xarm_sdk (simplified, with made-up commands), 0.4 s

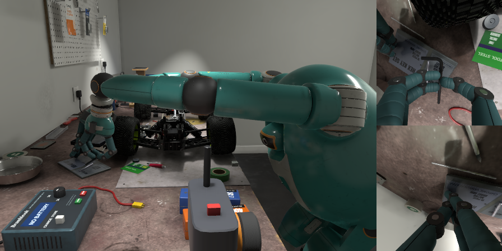R 817 -75 901, 55 24 -80, -72 62 -31, 0, tips 0 24 142, 12 19 157, -12 25 158. L 712 30 901, 20 -13 -97, -91 34 -23, 0, tips 0 10 129, 12 -6 130, -12 -6 130. Camera 472 866 1223, -5 -97 -26, -100 5 0
right.set_servo_cartesian([817.2, -74.7, 901.1, -158.7, 30.8, -119.3])
right.set_gripper_position(0)
right.move_thumb(0.0, 24.2, 141.8)
right.move_index(11.5, 18.9, 156.6)
right.move_middle(-11.5, 25.2, 157.9)
left.set_servo_cartesian([711.5, 30.5, 900.8, -166.7, -2.8, -111.4])
left.set_gripper_position(0)
left.move_thumb(0.0, 10.0, 129.0)
left.move_index(11.5, -6.5, 130.1)
left.move_middle(-11.5, -6.4, 130.2)

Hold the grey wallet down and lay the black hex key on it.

right.set_servo_cartesian([817.1, -74.8, 898.3, -158.7, 30.6, -119.2])
right.move_thumb(0.0, 37.3, 132.7)
right.move_index(11.5, 13.7, 155.8)
right.move_middle(-11.5, 14.8, 156.9)
left.set_servo_cartesian([719.6, 29.0, 889.9, -166.0, -2.0, -113.9])
left.move_thumb(0.0, 5.0, 126.0)
left.move_index(11.5, -2.7, 128.0)
left.move_middle(-11.5, -2.6, 128.0)
